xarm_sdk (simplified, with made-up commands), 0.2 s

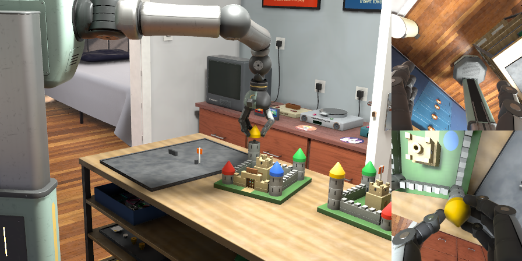R 357 -664 151, -1 2 -100, 24 97 2, 36, tips 0 -26 144, 23 19 146, 0 28 147, -23 12 144. L 499 252 424, 0 0 -100, 0 -100 0, 126, tips 0 76 145, 23 -74 147, 0 -74 147, -23 -74 147. Base. Camera -1348 -641 613, 96 10 -26, 11 -99 1
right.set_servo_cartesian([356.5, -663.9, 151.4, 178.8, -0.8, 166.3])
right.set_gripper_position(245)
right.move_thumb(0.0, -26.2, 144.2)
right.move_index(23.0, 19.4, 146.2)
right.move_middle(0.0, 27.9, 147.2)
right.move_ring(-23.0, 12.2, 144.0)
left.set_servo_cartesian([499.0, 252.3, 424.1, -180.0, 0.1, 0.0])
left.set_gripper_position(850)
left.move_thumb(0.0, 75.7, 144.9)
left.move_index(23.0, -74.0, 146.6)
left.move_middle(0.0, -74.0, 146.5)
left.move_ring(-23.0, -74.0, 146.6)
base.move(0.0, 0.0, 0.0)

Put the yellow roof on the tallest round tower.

right.set_servo_cartesian([355.7, -665.2, 144.0, 178.6, -0.8, 166.5])
right.set_gripper_position(142)
right.move_thumb(0.0, -10.9, 139.2)
right.move_index(23.0, 11.1, 143.3)
right.move_middle(0.0, 9.8, 142.2)
right.move_ring(-23.0, 13.5, 144.5)
left.set_servo_cartesian([499.3, 252.2, 424.0, -180.0, 0.1, 0.1])
base.move(0.1, 0.1, 0.0)
